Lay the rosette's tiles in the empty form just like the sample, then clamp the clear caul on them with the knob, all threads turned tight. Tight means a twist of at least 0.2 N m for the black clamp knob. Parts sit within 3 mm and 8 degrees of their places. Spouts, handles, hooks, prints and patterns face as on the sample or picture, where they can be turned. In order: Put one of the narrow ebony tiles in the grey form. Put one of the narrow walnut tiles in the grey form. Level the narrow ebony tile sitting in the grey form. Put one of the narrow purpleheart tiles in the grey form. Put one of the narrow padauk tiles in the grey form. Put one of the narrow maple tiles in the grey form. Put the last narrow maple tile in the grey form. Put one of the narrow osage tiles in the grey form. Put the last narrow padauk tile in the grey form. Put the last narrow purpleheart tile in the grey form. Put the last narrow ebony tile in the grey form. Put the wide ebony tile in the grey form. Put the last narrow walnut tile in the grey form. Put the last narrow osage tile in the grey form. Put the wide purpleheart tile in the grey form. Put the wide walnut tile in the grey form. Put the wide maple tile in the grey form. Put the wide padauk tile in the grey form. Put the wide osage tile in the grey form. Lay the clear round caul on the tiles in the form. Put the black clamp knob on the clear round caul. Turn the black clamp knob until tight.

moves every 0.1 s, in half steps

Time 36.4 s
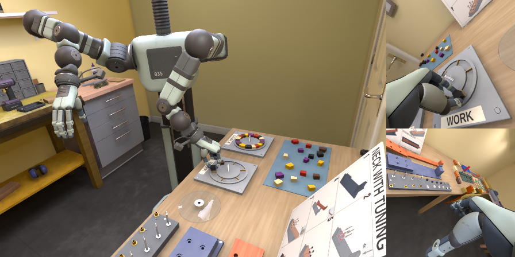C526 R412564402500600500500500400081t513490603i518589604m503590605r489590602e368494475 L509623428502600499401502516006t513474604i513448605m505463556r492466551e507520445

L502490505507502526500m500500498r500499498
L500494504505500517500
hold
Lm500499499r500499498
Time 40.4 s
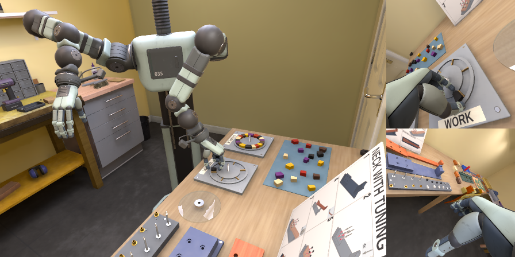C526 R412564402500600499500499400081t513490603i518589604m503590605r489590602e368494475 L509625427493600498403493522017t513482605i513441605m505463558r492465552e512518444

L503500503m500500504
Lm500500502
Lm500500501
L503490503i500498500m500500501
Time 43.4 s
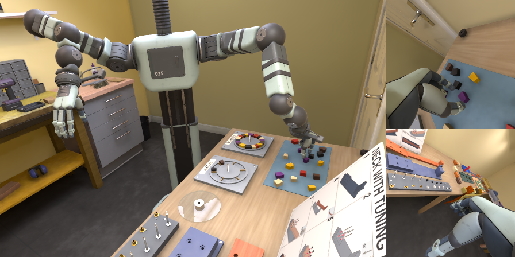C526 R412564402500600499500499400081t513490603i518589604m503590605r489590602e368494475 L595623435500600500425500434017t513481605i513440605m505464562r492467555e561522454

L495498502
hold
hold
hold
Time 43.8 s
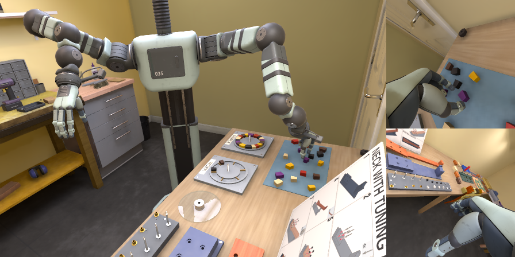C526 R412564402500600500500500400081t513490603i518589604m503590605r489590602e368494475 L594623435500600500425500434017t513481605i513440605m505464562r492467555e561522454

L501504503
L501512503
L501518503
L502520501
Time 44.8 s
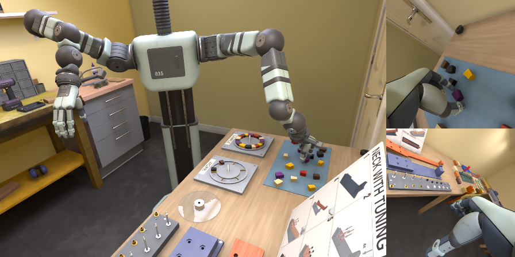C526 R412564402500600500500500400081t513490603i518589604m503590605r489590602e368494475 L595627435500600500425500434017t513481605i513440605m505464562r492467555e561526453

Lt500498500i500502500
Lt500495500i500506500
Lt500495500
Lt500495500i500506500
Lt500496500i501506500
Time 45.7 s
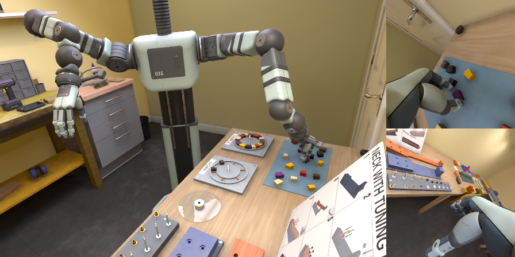C526 R412564402500600500500500400081t513490603i518589604m503590605r489590602e368494475 L595627435500600500425500434007t513476605i513448606m505464562r492467555e561526453

Lt501485495i502513495
L499496504i502513495m500500497
L497482503m500500497r500500498
L491468501498504499500r500500498
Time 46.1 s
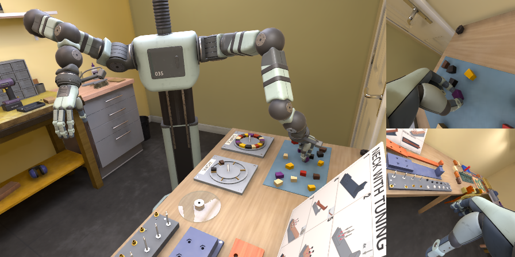C526 R412564402500600500500500400081t513490603i518589604m503590605r489590602e368494475 L594626435500600500425500434006t513474604i513449605m506463558r492467552e561525453

L458462493498520499500m500500497r500500498
L422466486500538500500
L400474482500548500500m500500497r500499498
L394480482500550500500
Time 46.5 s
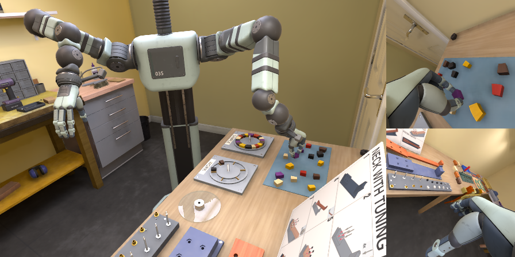C526 R412563402500600499500499400081t513490603i518589604m503590605r489590602e368494475 L581620432500600500412500453006t513474604i513448605m506463555r492466550e556516452

L392486480500548500500
L394492480500546500500m500499498r500499498
L394496482500546500500
L394498482499546502500
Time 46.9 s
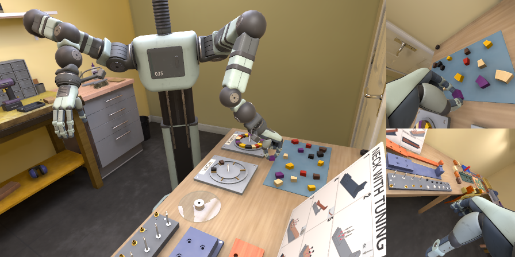C526 R412564402500600500500500400081t513490603i518589604m503590605r489590602e368494475 L558618427500600500401500487006t513474604i513448605m506463553r492465548e543511448

L396502481499542502500e435504485
L404506484499538502500e437512485
L428510488500528500500e447512489
L453510493500516500500e462514492
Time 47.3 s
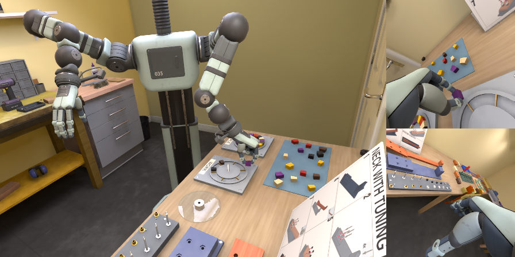C526 R412564402500600499500499400081t513490603i518589604m503590605r489590602e368494475 L538619423500600500401500514006t513474604i513448605m506462553r492465547e530512445

L478508496
hold
hold
hold
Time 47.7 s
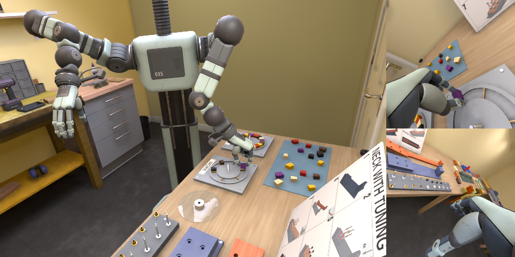C526 R412564402500600499500499400081t513490603i518589604m503590605r489590602e368494475 L535620422500600500401500517006t513474604i513448605m506462553r492465547e528513445

hold
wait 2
L504500501
hold
L503498503
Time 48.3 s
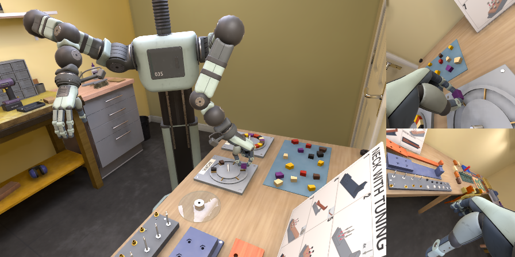C526 R412564402500600500500500400081t513490603i518589604m503590605r489590602e368494475 L535620422500600500401500517006t513474604i513448605m506462553r492465547e528513445

hold
hold
L499510502498498493500
L499520502497496484500
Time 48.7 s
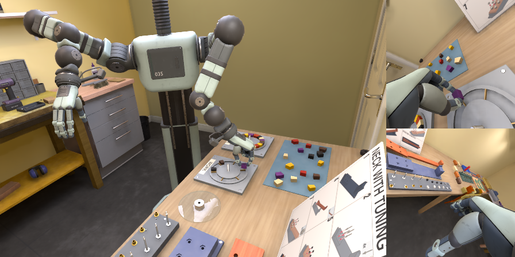C526 R412564402500600499500499400081t513490603i518589604m503590605r489590602e368494475 L535621422501600499401501516006t513474604i513448605m506462553r492465547e527514444

L499522504497498480500
L495516502495498483500
L494508504497500490500
L495504507501500498500e478504501
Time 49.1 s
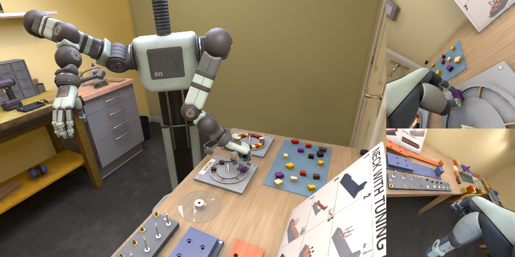C526 R412564402500600500500500400081t513490603i518589604m503590605r489590602e368494475 L535624422513599497402513515006t513474604i513448605m506462553r492465547e518521443

L500504506503500510500e499488502
L505504504504500518500
L508502503501500520500
L508502503501500513500
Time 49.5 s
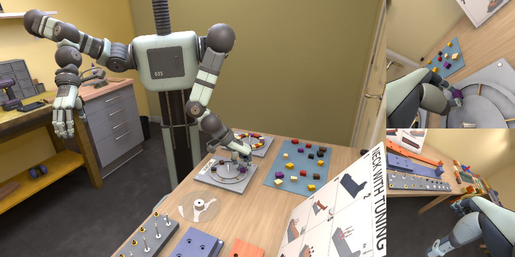C526 R412564402500600500500500400081t513490603i518589604m503590605r489590602e368494475 L535625423503600499401503515006t513474604i513448605m506462553r492465547e522518443

L503500503502500507500
L501500503
hold
hold
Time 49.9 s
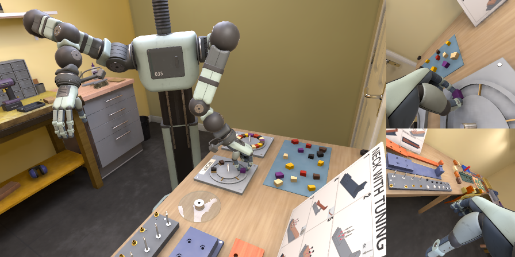C526 R412564402500600500500500400081t513490603i518589604m503590605r489590602e368494475 L535625423500600500401500515006t513474604i513448605m506462553r492465547e524517444

hold
hold
L503500503
hold
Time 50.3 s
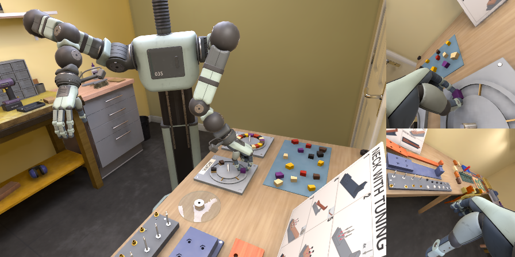C526 R412564402500600500500500400081t513490603i518589604m503590605r489590602e368494475 L535625423500600500401500515006t513474604i513448605m506462553r492465547e524517444

hold
Lt502490498i502511497r500499500
Lt501497499i501504499
Lt500501500i500499500r500501500
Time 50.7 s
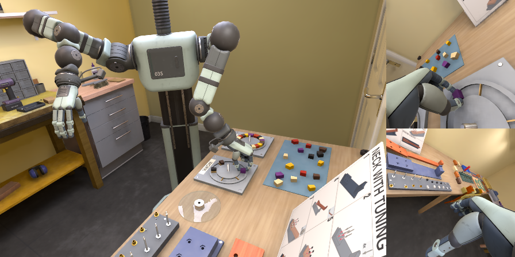C526 R412564402500600500500500400081t513490603i518589604m503590605r489590602e368494475 L535625423500600500401500515007t513475604i513448605m506462553r492464547e524517444

Lr500501500
Li499499500
Lt499500500i500499500
Lt500503500i500497500
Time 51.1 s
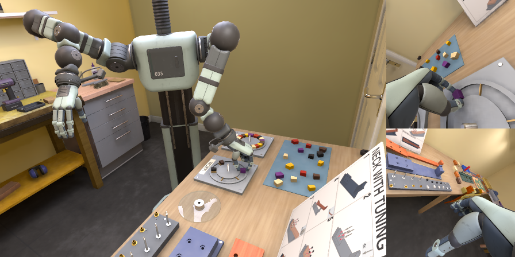C526 R412564402500600500500500400081t513490603i518589604m503590605r489590602e368494475 L535625423500600500401500515009t513476604i513447605m506462553r492465547e524517444

Lt500505500i500493500m500501502r500500502
Lt500505500i500493500m500500505r500501505
Lt500503500i500496500m500500505
L501498503t500501500m500500505r500501505
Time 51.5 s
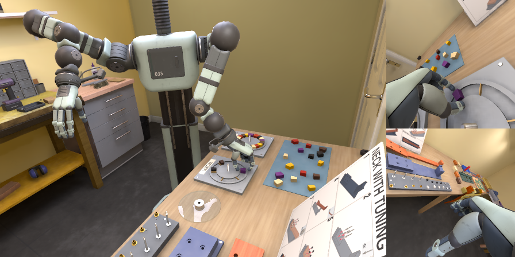C526 R412564402500600500500500400081t513490603i518589604m503590605r489590602e368494475 L535626423500600500401500515017t513481604i513440605m506463557r492466551e524517444

L501496503m500500505r500500504
L503492503
L508482503m499500503r500500502
L517472500500502500500
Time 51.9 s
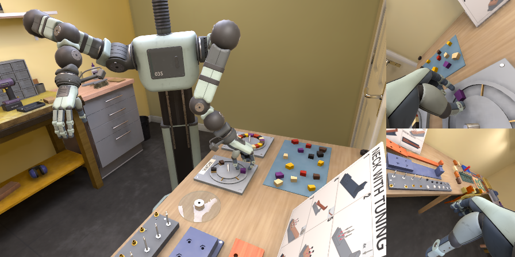C526 R412564402500600500500500400081t513490603i518589604m503590605r489590602e368494475 L536624423500600500401500515017t513481604i513440605m506463561r492466555e525516444

L549470495500508500500
L583476490500514500500
L603486487500518500500
L610492485499518502500
